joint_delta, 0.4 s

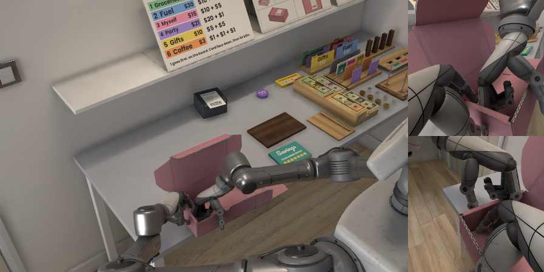R joints 49 19 -59 92 53 -63 44, 581 108 29, -38 22 -90, 79 59 -19, 49, tips 11 6 134, 17 95 135, 7 47 80, -11 44 71. L joints 57 57 -91 87 -2 16 95, 643 140 55, -6 -47 -88, -70 65 -29, 25, tips 14 -22 134, 16 -80 136, 7 -46 80, -11 -44 71. Torso joints 704. Base. Camera -199 664 1198, 63 -45 -63, -60 -80 -3

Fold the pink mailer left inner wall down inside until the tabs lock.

R502489493473518521463508t500501500i511519497m500500500r500500500 L487478499478509508500485t503485497i500500500m500501504r500500500 T498 B500500500
